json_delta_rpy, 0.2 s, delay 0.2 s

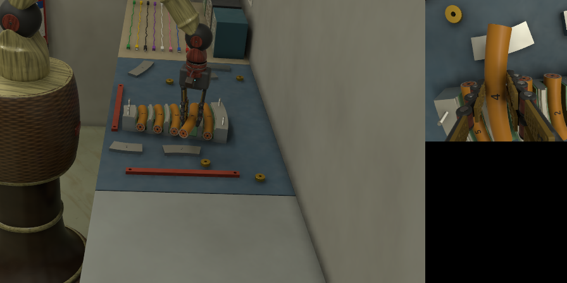R 590 -69 92, 0 0 -100, -99 11 0, 30. Base. Camera 641 -1599 935, 1 86 -51, 99 4 10

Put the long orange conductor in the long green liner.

{"arm": {"position": {"x": -0.5, "y": 0.5, "z": -15.6}, "rotation": {"roll": -0.1, "pitch": 0.0, "yaw": 0.8}, "grip": 0.16}}
